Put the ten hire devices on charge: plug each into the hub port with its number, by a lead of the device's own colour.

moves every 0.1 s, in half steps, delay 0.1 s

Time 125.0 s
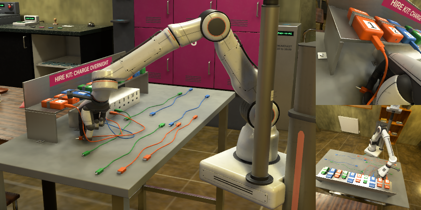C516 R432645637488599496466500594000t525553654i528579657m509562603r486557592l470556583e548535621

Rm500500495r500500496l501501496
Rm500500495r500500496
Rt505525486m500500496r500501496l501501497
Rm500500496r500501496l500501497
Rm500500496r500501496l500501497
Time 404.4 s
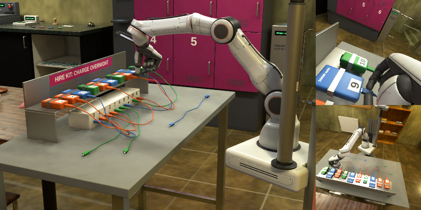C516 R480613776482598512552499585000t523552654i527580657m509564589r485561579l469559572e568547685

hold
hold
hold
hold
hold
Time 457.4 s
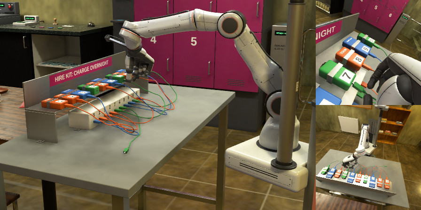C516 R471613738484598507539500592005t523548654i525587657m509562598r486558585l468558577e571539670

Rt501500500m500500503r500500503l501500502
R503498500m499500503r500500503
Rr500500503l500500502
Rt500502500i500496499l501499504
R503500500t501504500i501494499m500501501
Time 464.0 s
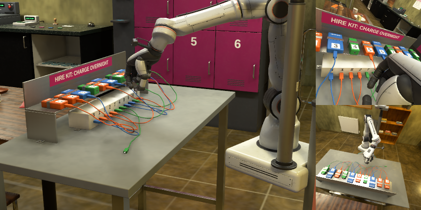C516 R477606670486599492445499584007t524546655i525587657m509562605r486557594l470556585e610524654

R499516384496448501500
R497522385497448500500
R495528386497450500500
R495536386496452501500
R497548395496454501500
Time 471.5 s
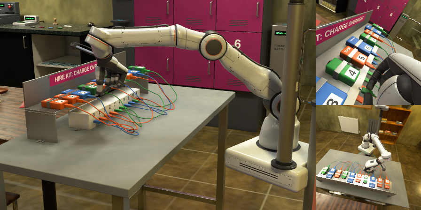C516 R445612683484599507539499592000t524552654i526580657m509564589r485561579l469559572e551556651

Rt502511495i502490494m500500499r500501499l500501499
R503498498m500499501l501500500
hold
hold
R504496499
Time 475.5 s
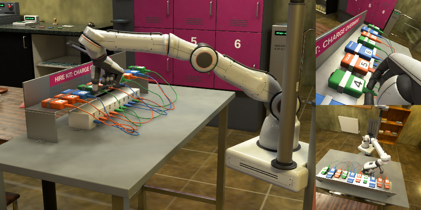C516 R441613689482598512549499587000t522554653i526581656m509564589r486562579l469559572e543568652

hold
Rt505517492i503482490
R503502500t502506497i501493497
R504500502t499499500i497500499
R501496502t499498501i492501499
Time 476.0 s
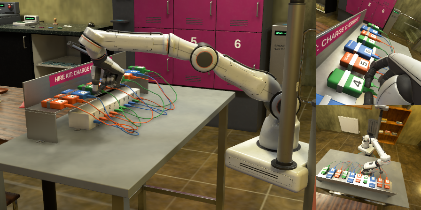C516 R441613689482598511549499587000t523554652i535580657m509564589r486562579l469559572e543568653

Rt500498500i498501499
Rt501498500i499502499
Rt501498500
hold
hold
R504496499i500501501m500499505r500499502l500499502
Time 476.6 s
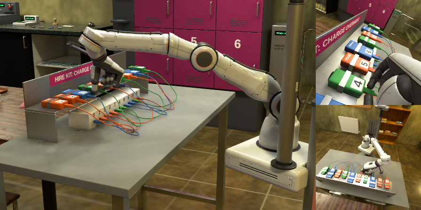C516 R441613689482598511549499587003t523550653i526584655m509564589r486562579l469559572e543567653

Rt501499501m500498510r500497508l501497508
Rt501498501i499502501m500497511r500498505l501498505
Rm499500508r500498508l502497505
Rt501499501i500501500m499500506r500498507l501498504
Rl501498504
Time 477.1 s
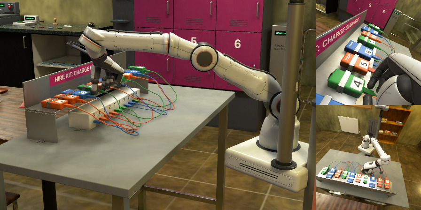C516 R441613689482598511549499587005t523548654i525586656m509562601r486558588l470556579e543567653

R507488500t501494501i500505500m500500503r500500503
R512474496t500489501i499510500r500500502l500500502
R525458490499498498500t499486502i498512500l500501502
R544454479496494498500m500500501
R555458471493488497500t499496499
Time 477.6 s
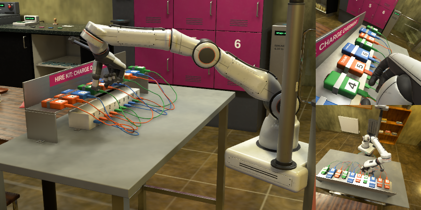C516 R444607688483598510547499588023t524535656i524598657m509562605r486557593l470555584e545564652

R556472465493480497500
R555484464493476500500
R559486458491472501500
R566486451490466500500
R572488446490462500500
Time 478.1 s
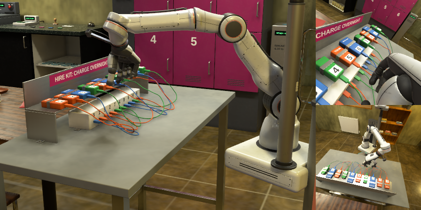C516 R459601677482598500527505596026t523533655i523600656m509562606r486557594l470555584e567540651

R581488441487458499500
R586486434486452498500
R584486436488452496500
R576488441488456496500
R565492449489462495500
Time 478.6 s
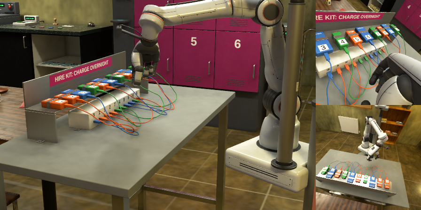C516 R480599659487597482486516598026t523533655i523600656m509562606r486557594l470555584e599526652

R554494459491468494500
R538496473494478495500
R516496488496490498500
hold
hold
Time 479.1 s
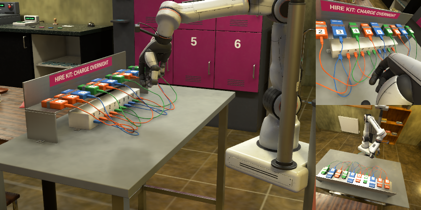C516 R491598650494597475466522591026t523533655i523600656m509562606r486557594l470555584e613523653

hold
hold
hold
R500500503
hold
hold
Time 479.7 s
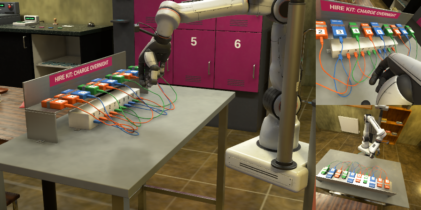C516 R490598651494596474466522591026t523533655i523600656m509562606r486557594l470555584e613523653

hold
R500498527501508502500t502508500i501494500
R496498554504514502500i501489500
R493498566504516502500t501507500i501489500
R493498566506518501500t500502500i501495500
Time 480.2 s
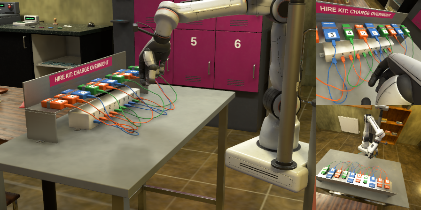C516 R490598656492597476471521593017t524539655i524594657m509562606r486557594l470555584e612524654

R491500580507522503500i501497500
R488500594508524501500
R486500608508528501500t500503500
R485500614511530502500t500501500
R483502618511532502500t500503499i500496499m500500499r500500499
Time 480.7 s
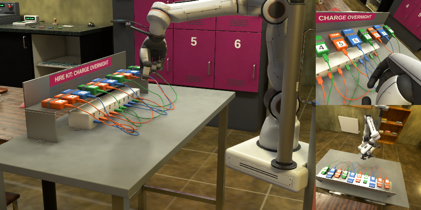C516 R485598683486598484493515599011t524543655i526588657m509561605r486557594l470555584e606524655

R481502616511532502500t500502500i499500500m500501500r500500501
R480504617511530502500t500503499i500498499r499500500
R479504615513530501500t500502500i500502500m500500501r500500501
R476508615512530499500i500501500
R470512610510528500500
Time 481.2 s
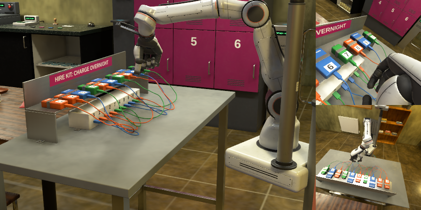C516 R479599715483599498522506597007t524546654i525587656m509562606r486557594l470555584e591528660

R468516601509524499500
R470518582509518499500
R473518556507512500500
R479514532
R488506514504502502500
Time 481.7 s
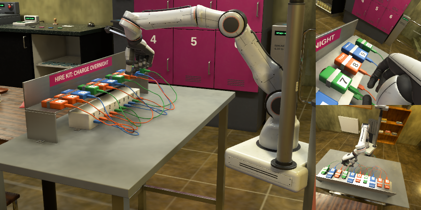C516 R472604737485599506538501593007t524546654i525588656m509562606r486557594l470555584e572538669

hold
R502498499501500502500
hold
hold
R497506502
R491514504
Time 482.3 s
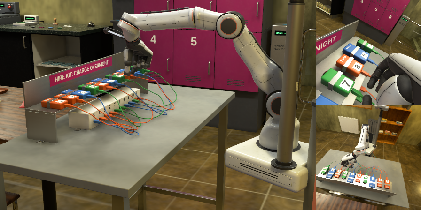C516 R470605739484599507539500592007t524546654i525588656m509562606r486557594l470555584e570540670

R484526509
R483530510
R486528508
R492520503
R498510501
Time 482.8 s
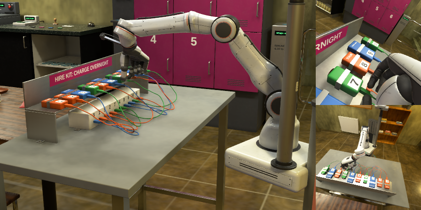C516 R465612741485599507539500592007t524546654i525588656m509562606r486557594l470555584e566544672

hold
hold
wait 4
R503498498
hold
hold
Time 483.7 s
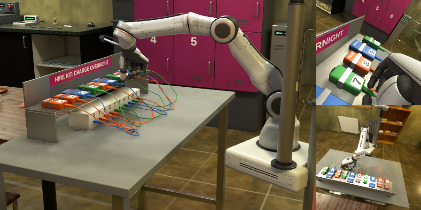C516 R465613741484598507539500592007t524546654i525588656m509562606r486557594l470555584e565544672

hold
Rt500504500i500495500
hold
Rt500504500i500495500
Rt500503501i500500499
Rt500503500
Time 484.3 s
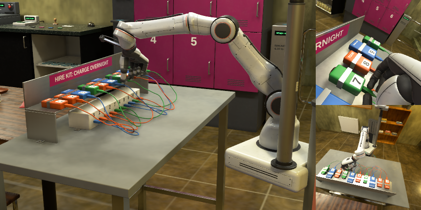C516 R465613741484598507539500592001t524550654i525584657m509561606r486557594l470555584e565544672

Rt500503500i500501500
Rt501506496i502490496m500500498r500500498l501500499
Rt502515491i503481491m500499495r500500496l501501496
Rt503523486i505475485r500500496
Rt503522488i505477487m500500495r500500496l501501496
Rt503523488i505477487m500500495r500500496l501501497
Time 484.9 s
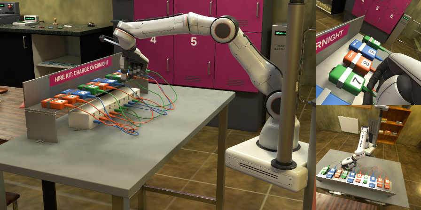C516 R465613741484598507539500592000t525553653i526581655m509561601r486557590l470556581e565544672

Rr500500496l501501497
Rm500500496r500501496l500501497
Rm500500496r499501496l500501497
hold
R503496500i505477486m500501496r499501496l500501497
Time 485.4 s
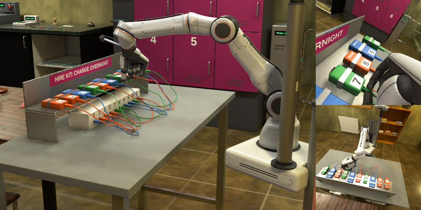C516 R465613741484598507539500592000t525554654i526581656m509561594r486558584l470558576e565544672

R500494500500502500500
R497496500501506504500
R496496501502510506500m500502498r500502498l500501499
R493496500502510506500
R491498501502508503500
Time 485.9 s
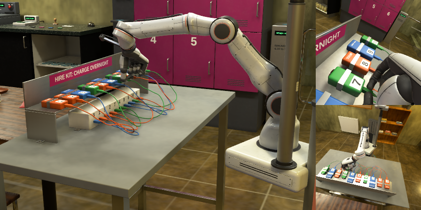C516 R465613741482598508543500590000t524554654i526581656m509563590r486559581l469559573e565545672

hold
hold
hold
R495498503495498503500
R496498505492500506500
R495498503500502503500
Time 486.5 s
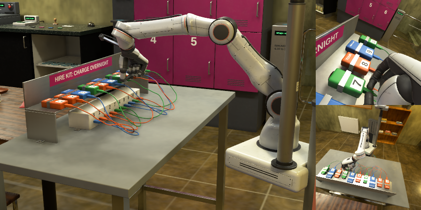C516 R464613741480598508547502588000t522554653i526581656m509564589r486560580l469560573e564545672

R492500503508502497500
hold
R494500502t508522487r500501499
R497500502500500500500
hold
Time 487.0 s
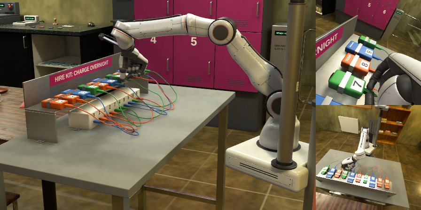C516 R463612741480597510548500588000t521554653i526581655m509564589r486560580l469560572e563546672

Rt507517491i504483491
R498500501t502506497i501494497
R500500500t500499500i498500500
Rt500498500i494501499
Rt500497500i498502499
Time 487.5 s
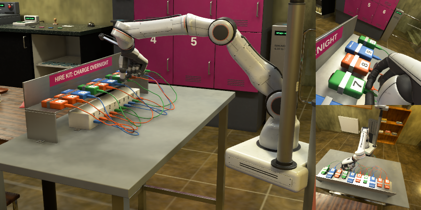C516 R463612741480597510548500588000t520554653i528581656m509564589r486561579l469560572e563546672

Rt500497500i499503499
Rt500497500i499503500
Rt500497500
Rt501498501m500499502r500499502l500499502
R504496502t502498501i500501501m500499508l500500504
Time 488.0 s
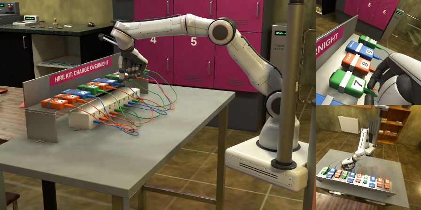C516 R463613741480598510548500588004t521549653i525585655m509564589r486561579l469560572e563546672

Rt503499501m500497511r500497509l500498505
Rm500498510r500498506l501497508
Rt502499500m500500507
Rt501499500m500500503r500500503l501500503
Rm499501503l501500502
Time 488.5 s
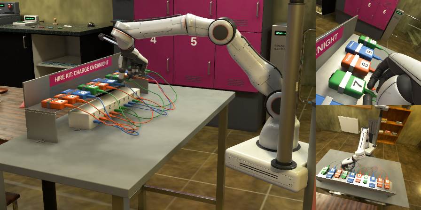C516 R463613742480598510548500588005t524548654i525586656m509561603r486558587l469556582e563546672

R506490498t500498500i499502500r500500503l501500502
R510474497m500501502r500500503
R520458483500500497500r500500503l500499502
R534450461498498494500m500500501r500500503
R533454433498496494500
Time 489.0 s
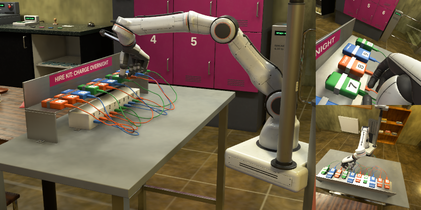C516 R466607739482598510548500588008t524546654i525588656m509562605r486557592l470556584e565544671

R521466402498496494500
R509480381498496497500
R504484374498494497500
R503486376498494497500
R500488375499494498500
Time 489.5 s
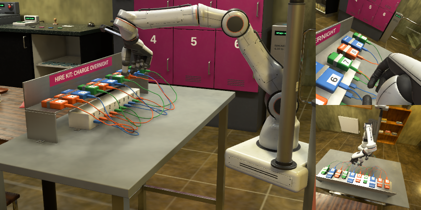C516 R470600714484598509544499590008t524546654i525588656m509562605r486558594l469555585e573537661

R499490388499494498500
R501492404499494498500
R500494424497496500500
R499496432497496500500
R500496451
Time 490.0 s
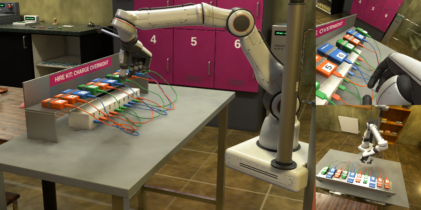C516 R469597687484598508540499592008t524546654i525588656m509562605r486558594l469555585e575536653

R501498477
hold
hold
hold
hold
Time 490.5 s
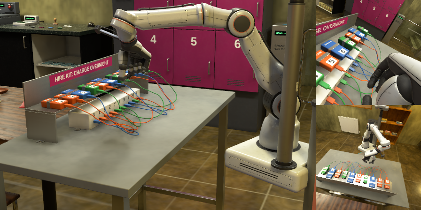C516 R469597680484598507539499592008t524546654i525588656m509562605r486558594l469555585e574536651

hold
R500500500
hold
R503498500
hold
B500501500
B498507500
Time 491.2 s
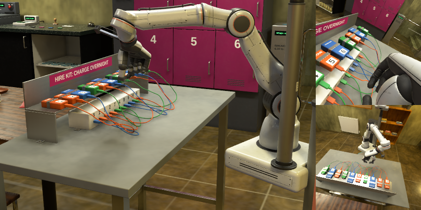C516 R469597680484598507539499592008t524546654i525588656m509562605r486558594l469555585e574536651

B494518500
B490531500
B486542500
B484550500
B482556500
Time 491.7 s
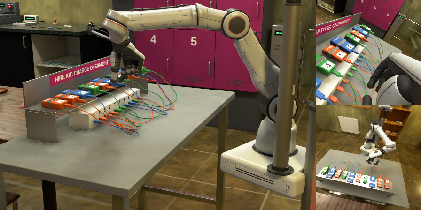C516 R461597666484598507539500592008t524546654i525588656m509562605r486558594l469555585e568536640

B481559500
B481559500
B482556500
B484550500
B486541500
